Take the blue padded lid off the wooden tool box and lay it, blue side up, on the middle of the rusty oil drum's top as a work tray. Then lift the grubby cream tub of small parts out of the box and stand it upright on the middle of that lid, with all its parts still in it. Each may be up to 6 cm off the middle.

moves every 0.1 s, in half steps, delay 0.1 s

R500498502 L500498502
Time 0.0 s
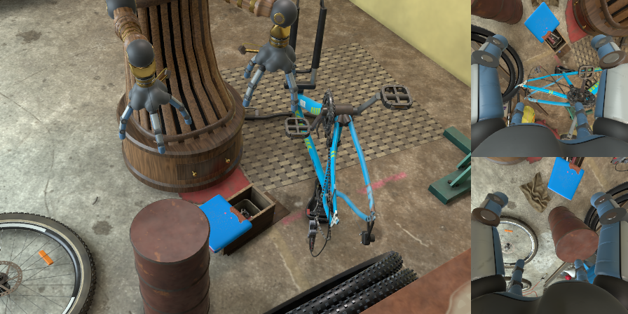C546 R445790558509600496530493405195t500390679i609500679m500609679r391500679e406738658 L539769586495600497431499573195t500610679i610500679m500390679r390500679e453679638

R500498502t500498499i503500499m500503499r497500499
Rt500490494i510500495m500510495r490500495
Rt500481488i520500489m500520489r480500489 L502500502
Rt500476483i524500485m500524485r476500485
Rt500482486i520500487m500520487r480500487
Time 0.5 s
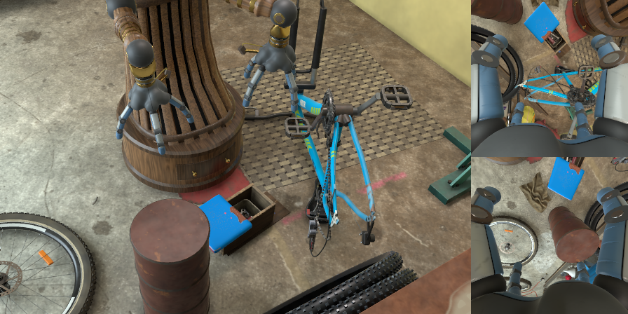C546 R445790558509600496530494405195t500376671i622500672m500622672r378500672e407738658 L539769586495600497431499573195t500610679i610500679m500390679r390500679e453679638

hold
hold
hold
R504502503t500500499 L502494502
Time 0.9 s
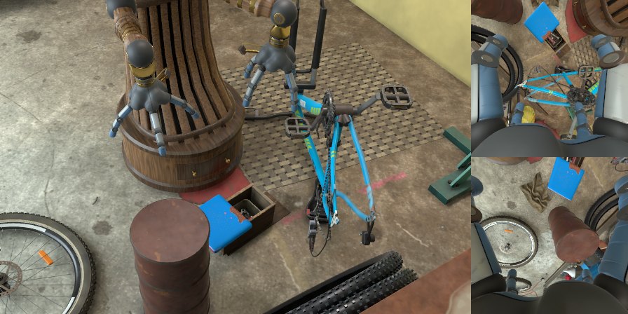C546 R445790558509600496530494405195t500363659i638500662m500638662r362500662e407738658 L539769586495600497431499573195t500610679i610500679m500390679r390500679e453679638

R519516506500498500500 L511478496498498500500
R537532510500494502500 L520458490494496499500
R554548513499490504500 L530440486492492498500
R566560516500486502500 L537424481491490496500
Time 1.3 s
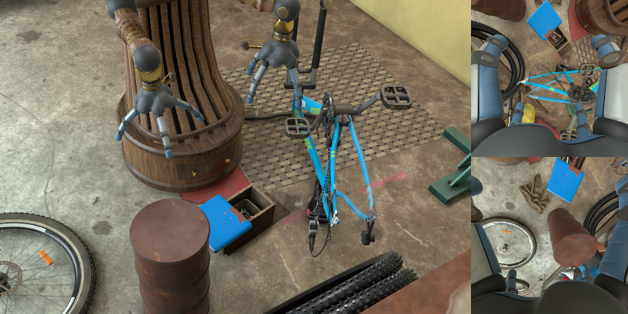C546 R451796559508600496533494406195t500363658i638500662m500638662r362500662e407738658 L542763585496600494430501571195t500610679i610500679m500390679r390500679e453678637

R572566515500484502500 L539416478487488495500e508460473
R576568516499480504500 L539414478485486495500e506456473
R576570518499478504500 L541412478483484494500e507460475
R574570518499478504500 L543412478483484494500e507462477
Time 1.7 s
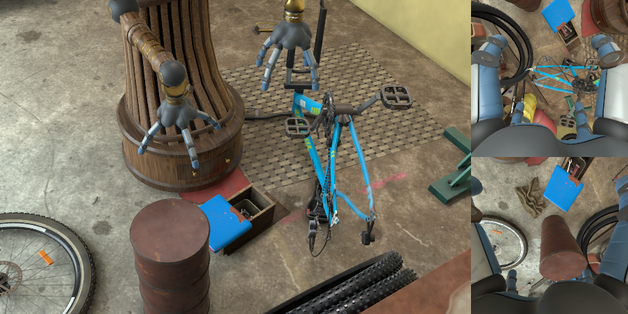C546 R467811563505600498546496411195t500363658i638500662m500638662r362500662e409738654 L551744579500599484423511563195t500610679i610500679m500390679r390500679e455669631

R574570518499480504500 L541410478483484494500e506462479
R574572518502480502500t500503503i497500501m500497501r503500501 L541412478483482494500e508462479
R572576517502480502500t500503502i496500502m500496502r504500502 L542412476483484492500e510460480
R569576514500482502500t500509505i486500508m500486508r514500508 L541414478485486493500e515460479
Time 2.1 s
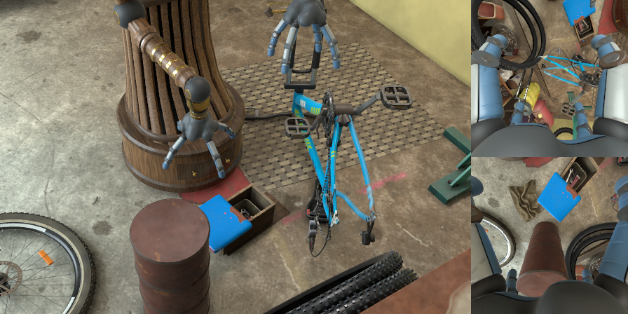C546 R483828566501600500559499419195t500364660i636500663m500636663r364500663e416738646 L561724573508595471416522550195t500610679i610500679m500390679r390500679e456660626

R558572514500486500500t500500499i499500500m500499500r501500500 L539418480487488495500
R549568512498492500500t500505504i490500506m500490506r510500506 L534428483489490496500
R533556507498496500500t500498500i504500497m500504497r496500497 L527442487493492496500
R518540504 L520458490494496499500
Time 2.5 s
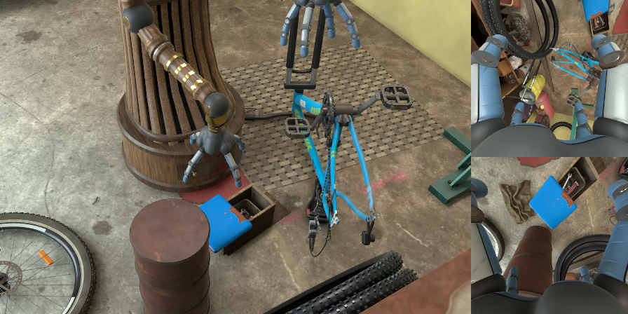C546 R495845569499600500566501425195t500369663i628500667m500628667r372500667e425736637 L569707568514592464413529540195t500610679i610500679m500390679r390500679e459652622

R506520501 L511478496
R502504502i503500498m500503498r497500498 L502492500
hold
hold
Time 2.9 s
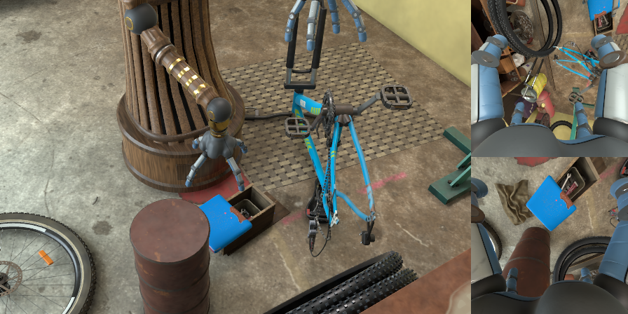C546 R497849569499600500566500425195t500367662i633500664m500633664r367500664e427735634 L571702566514591462413530539195t500610679i610500679m500390679r390500679e461650620

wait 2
L501500504
hold
R502498502 L501500504
hold
R500498502 L501498504
hold
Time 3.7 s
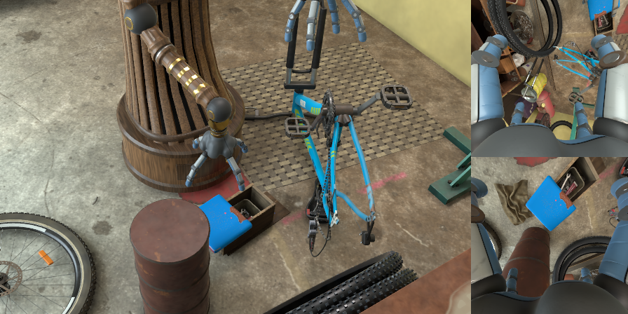C546 R497849569500600500566500425195t500367662i633500664m500633664r367500664e427735634 L571703567514591462413530539195t500610679i610500679m500390679r390500679e461650620

R500500502 L502500502
R500506502e503508496 L502508502e500504498
R502516502e503518496 L501518504e500514498
R500526500e503528496 L499526504e500528498
R500534500e503536496 L500532502e502536498
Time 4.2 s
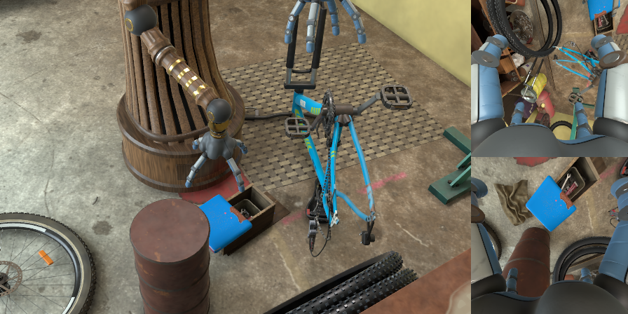C546 R497851569500600500566500425195t500367662i633500664m500633664r367500664e427737634 L571705567514591462413530539195t500610679i610500679m500390679r390500679e461651620

R502540502e503540496 L502540502e502542498
R500548502e506540493 L502548502e502548500
R500548500e506538493 L502550502e502548500
R502542500e503538495 L502542502e502544500
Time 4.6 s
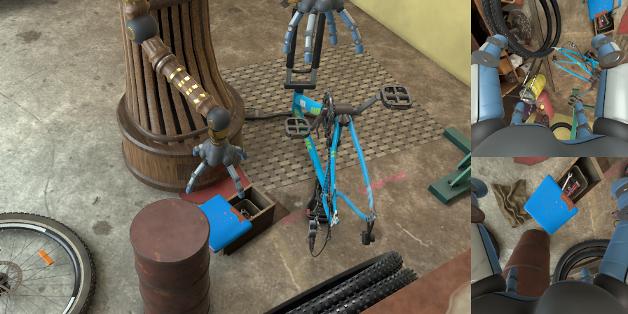C546 R496862569499600500566500425195t500367662i633500664m500633664r367500664e428748633 L571716567514591462413530539195t500610679i610500679m500390679r390500679e461663620

R502538500e503538496 L502538502e502542500
R500538502e502540498 L499538504e502540500
R500538502e502540498 L499540504e502542500
R500540502e503540496 L502540502e502542498
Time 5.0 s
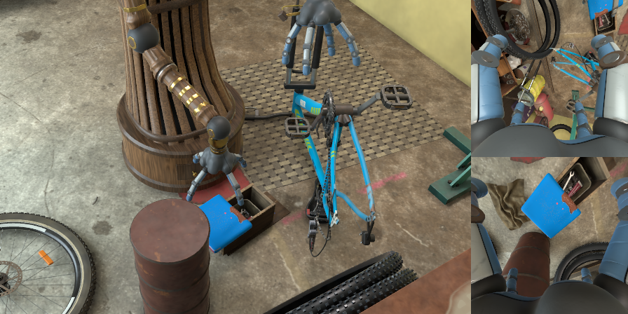C546 R497870569500600500566500425195t500367662i633500664m500633664r367500664e428754633 L571724567514591462413530539195t500610679i610500679m500390679r390500679e461670620

R500538500e501540496 L502538502e502540498
R500538500e501540496 L502538502e502542498
R500540502e503540496 L500540502e502544500
R500538502e502540498 L500540502e502542500
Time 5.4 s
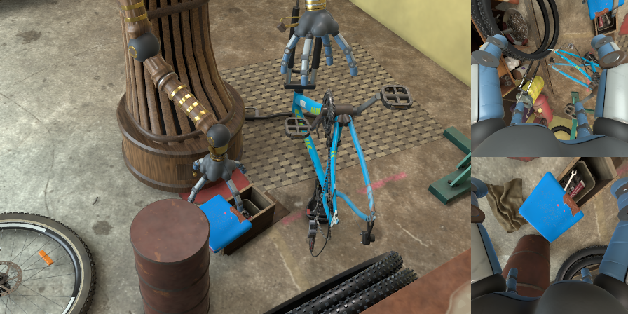C546 R497879569500600500566500425195t500367662i633500664m500633664r367500664e428764633 L571733567514591462413530539195t500610679i610500679m500390679r390500679e461679620

R500538500e502540498 L502540502e502540498
R500540500e503540496 L501540504e502542498
R502540502e503540496 L501540504e502542500
R502538502e503540496 L502538502e502542500
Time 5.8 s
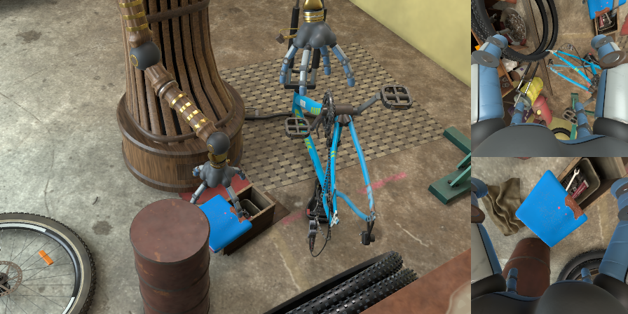C546 R497889569500600500566500425195t500367662i633500664m500633664r367500664e428773633 L571743567514591462413530539195t500610679i610500679m500390679r390500679e461689620

R500538500e502540498 L500538502e502540498
R500538500e502540498 L500540502e502542498
R500538502e500540498 L502538502e502542500
R500538502e500540498 L502536502e502540498
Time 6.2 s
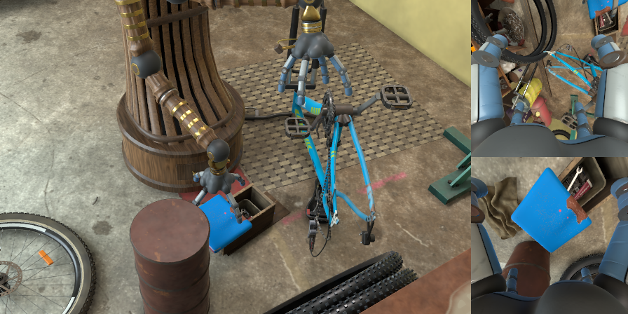C546 R497898569500600500566500425195t500367662i633500664m500633664r367500664e428782633 L571752567514591462413530539195t500610679i610500679m500390679r390500679e461698620

R500538500e502540498 L500538502e502540498
R500538500e502540498 L500540502e502542500
R500534500e500540500 L502534502e502538498
R500526500e498540502 L502526502e502532498
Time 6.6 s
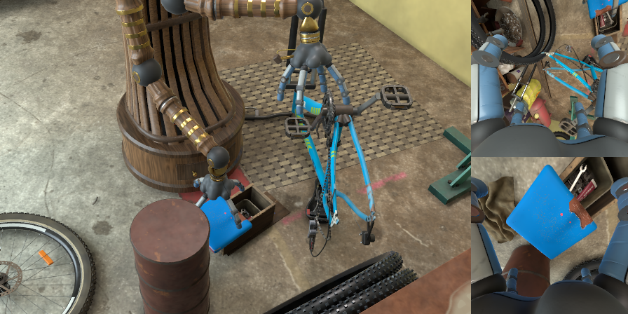C546 R497907569500600500566500425195t500367662i633500664m500633664r367500664e428791633 L571761567514591462413530539195t500610679i610500679m500390679r390500679e461707620

R500516500e498528500 L500516502e502522498
R500508502 L500506502
R500502502
hold
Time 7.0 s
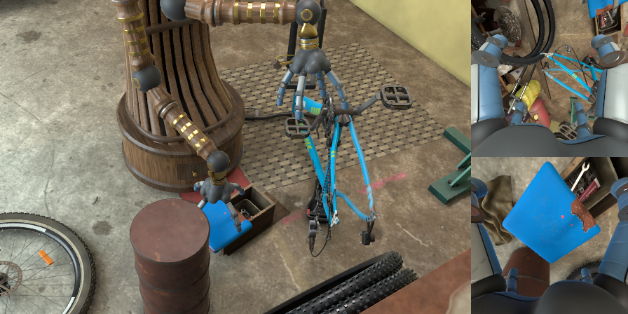C546 R497911569500600500566500425195t500367662i633500664m500633664r367500664e427798634 L571765567515591462413530539195t500610679i610500679m500390679r390500679e461711620

L502502502
hold
hold
R501514496
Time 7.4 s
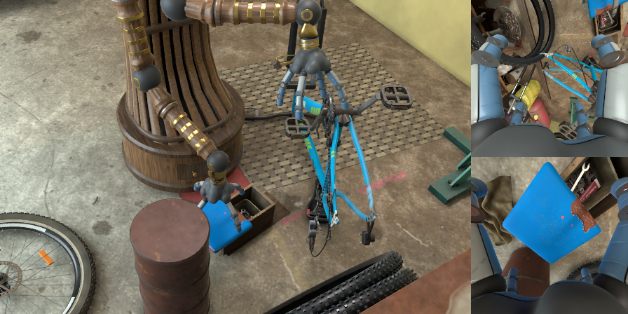C546 R497911569500600500566500425195t500367662i633500664m500633664r367500664e427797634 L571765567514591462413530539195t500610679i610500679m500390679r390500679e461711620

R502534490
R504548491500500498500
R503554495500502498500t500501501i499500501m500499501r501500501
R501546496t500506506i493500505m500493505r507500505
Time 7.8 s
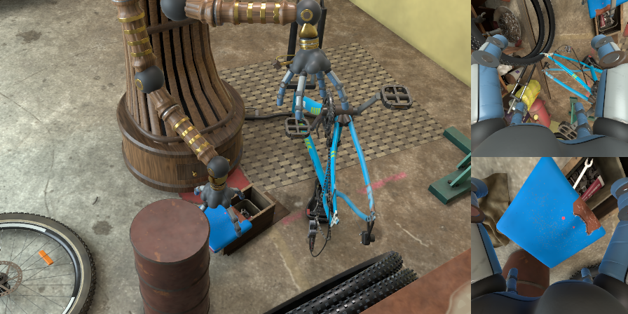C546 R497918568500600500566500425195t500367662i633500664m500633664r367500664e431796629 L571765567514591462413530539195t500610679i610500679m500390679r390500679e461711620

R500534498t500512509i488500508m500488508r512500508
R500520500t500512509
Rt500511508i491500505m500491505r509500505
Rt500508505i493500504m500493504r507500504
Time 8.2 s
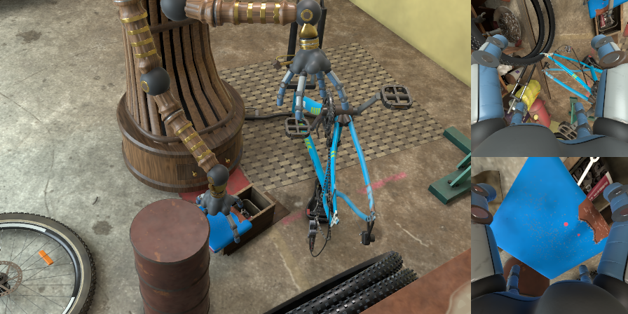C546 R497927567500600500566500425195t500379672i623500671m500623671r377500671e437793623 L571765567514591462413530539195t500610679i610500679m500390679r390500679e461711620

Rt500508505i491500506m500491506r509500506
Rt500499500i489500506m500501500r511500506
Rt500495497i489500505m500501499r511500505
Ri488500503r512500503
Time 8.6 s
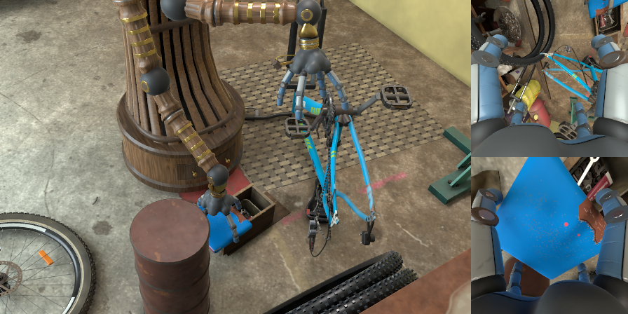C546 R497927567500600500566500425195t500383675i614500676m500620674r386500676e437793624 L571765567514591462413530539195t500610679i610500679m500390679r390500679e461711620

Ri502500500r507500501
Rt500504502i496500502m500497502r502500501
Rt500516506i476500506m500479508r521500505
Rt500528509i455500507m500460511r540500506
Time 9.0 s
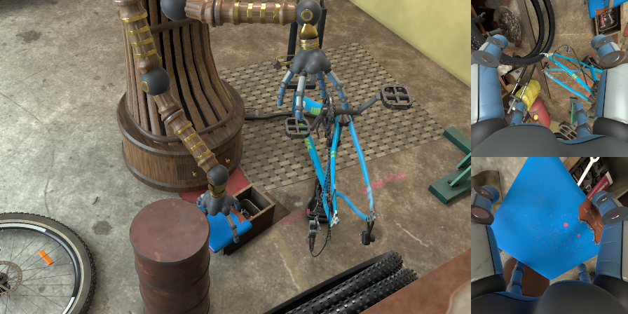C546 R497927567500600500566500425195t500380673i611500678m500621672r394500678e437793624 L571765567514591462413530539195t500610679i610500679m500390679r390500679e461711620

Rt500534508i444500505m500449510r554500504
hold
hold
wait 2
R500476500
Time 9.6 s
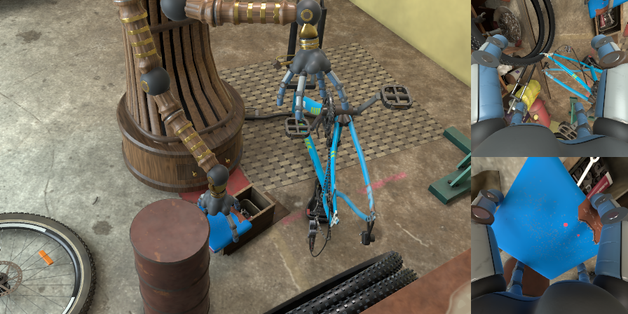C546 R497927567500600500566500425195t500385675i607500679m500617674r396500679e437793624 L571765567514591462413530539195t500610679i610500679m500390679r390500679e461711620

R500450500
R502426502
R502408502496500499500
R500396502493500496500
